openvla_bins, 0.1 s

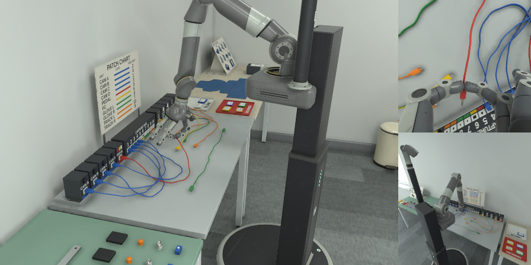R -116 26 1774, -19 91 37, -76 10 -64, 0, tips 0 -14 158, 30 109 169, 0 9 160, -30 109 169. Base. Camera 820, 1 -92 -40

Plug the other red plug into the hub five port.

121 129 129 127 111 122 0 128 128 128 128 128 128 128 128 128 128 128 128 128 128 128
